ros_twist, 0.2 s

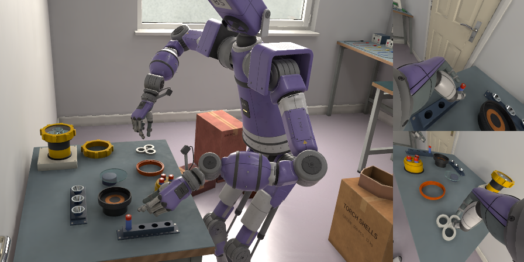R 345 -255 72, -9 19 -98, 90 43 0, 6, tips 15 31 124, 16 61 125, 6 44 74, -10 40 66. L 530 257 97, 65 -50 -57, -61 -79 0, 15, tips 15 -26 124, 15 -69 125, 6 -43 74, -10 -40 66. Base. Camera 880 1245 794, -42 -82 -40, -90 43 6

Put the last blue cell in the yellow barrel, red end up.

right_twist: {linear: {x: 0.000, y: 0.000, z: 0.000}, angular: {x: 0.00, y: 0.00, z: 0.00}}
right_gripper: {position: 0.006}
right_thumb: {thumb_x: 0.000, thumb_y: 0.000, thumb_z: 0.000}
right_index: {index_x: 0.000, index_y: 0.000, index_z: 0.000}
right_middle: {middle_x: 0.000, middle_y: 0.000, middle_z: 0.000}
right_ring: {ring_x: 0.000, ring_y: 0.000, ring_z: 0.000}
left_twist: {linear: {x: 0.056, y: 0.067, z: -0.036}, angular: {x: -0.01, y: -0.01, z: -0.17}}
left_gripper: {position: 0.016}
left_thumb: {thumb_x: 0.000, thumb_y: 0.000, thumb_z: 0.000}
left_index: {index_x: 0.000, index_y: 0.000, index_z: 0.000}
left_middle: {middle_x: 0.000, middle_y: 0.000, middle_z: 0.000}
left_ring: {ring_x: 0.000, ring_y: 0.000, ring_z: 0.000}
cmd_vel: {linear: {x: 0.000, y: 0.000}, angular: {z: 0.00}}
